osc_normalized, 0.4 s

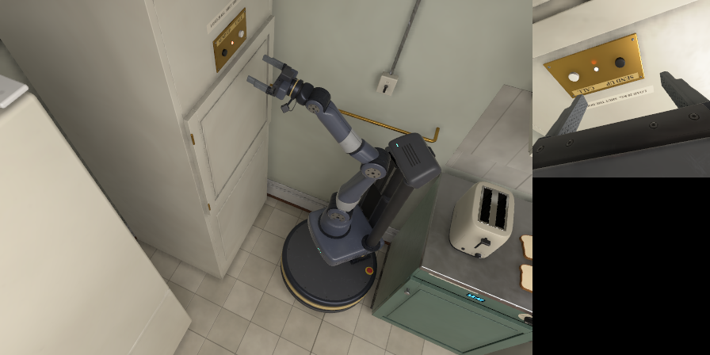R 360 -275 638, 69 -68 24, 70 71 0, 110. Camera 671 628 1389, -20 -53 -82, -94 34 1

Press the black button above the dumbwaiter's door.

done
